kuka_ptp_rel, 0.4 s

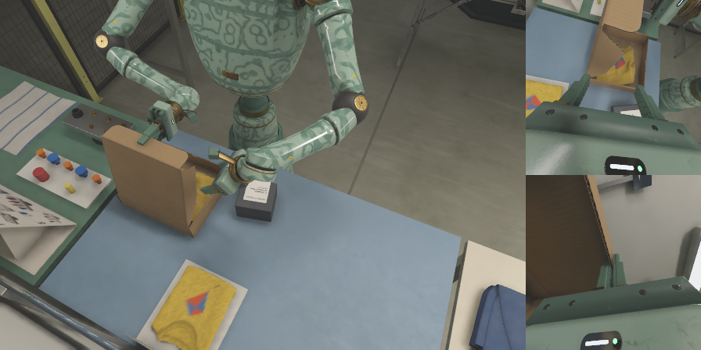R joints 54 26 -103 105 -9 -111 53, 491 -89 305, 100 -2 6, -6 0 100, 2. L joints 48 37 -48 82 120 -88 -38, 493 138 273, -1 -70 -71, -100 1 0, 80. Torso joints 516. Base. Camera 900 502 1060, -49 -26 -83, -43 90 -3

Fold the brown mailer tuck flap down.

R: PTP_REL {A1 1.80, A2 2.38, A3 5.95, A4 8.16, A5 15.15, A6 2.76, A7 -9.45}
R: GRIP(0.0)
L: PTP_REL {A1 0.08, A2 -0.09, A3 -0.02, A4 -0.17, A5 0.04, A6 -0.07, A7 -0.02}
